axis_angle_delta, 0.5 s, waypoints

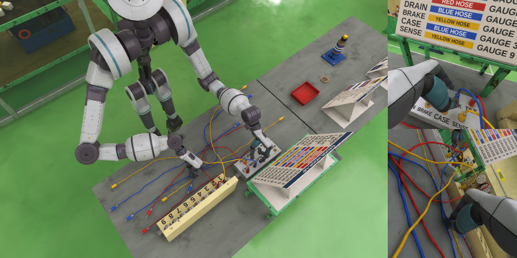R 584 -131 23, 32 -32 -89, 86 49 14, 0, tips 23 49 154, 27 65 155, 9 55 80. L 748 191 104, 29 -56 -77, -86 -51 4, 14, tips 21 -34 153, 23 -82 155, 9 -54 93. Base. Camera 1021 -468 1580, -38 30 -88, 62 78 0

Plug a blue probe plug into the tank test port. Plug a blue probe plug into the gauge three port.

right position: 0.0 0.0 -0.1; rotation: 0.55 -0.81 0.22 0.3; gripper: 2.0; thumb: -0.2 -2.1 0.0; index: -0.4 1.8 0.0; middle: 0.0 -0.1 1.3
left position: 0.0 0.0 0.0; rotation: -0.08 1.00 -0.06 0.3; thumb: 0.0 0.1 -0.1; index: 0.0 0.0 0.0; middle: 0.0 -0.1 -0.1
base: -0.1 0.0 0.0
